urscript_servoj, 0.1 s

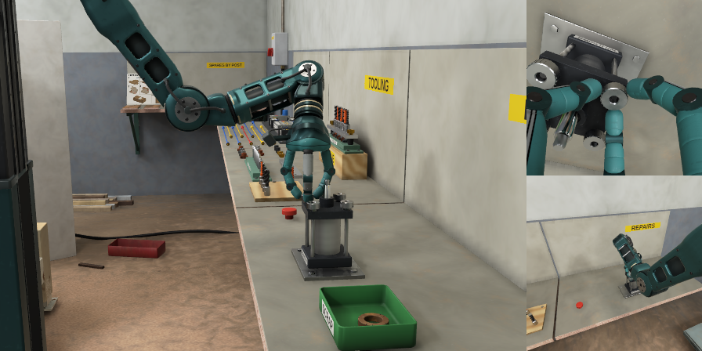R joints 2 28 82 -43 -113 -94, 512 -86 146, 0 0 -100, 25 97 0, 28, tips 0 -22 152, 19 11 152, -19 11 152. Torso joints 821. Base. Camera 192 -1298 433, 18 96 -20, 98 -18 -1
servoj([0.0378, 0.4906, 1.4239, -0.7538, -1.9703, -1.6390])
rq_move(207)
set_thumb([0.000, -0.022, 0.152])
set_index([0.019, 0.011, 0.152])
set_middle([-0.019, 0.011, 0.152])
set_torso([0.821])
set_base([0.000, 0.000, 0.0000])

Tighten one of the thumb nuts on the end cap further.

servoj([0.0337, 0.4383, 1.5142, -0.7384, -1.8562, -1.8283])
rq_move(203)
set_thumb([0.000, -0.023, 0.152])
set_index([0.020, 0.012, 0.153])
set_middle([-0.020, 0.011, 0.152])
set_base([0.000, 0.000, 0.0004])
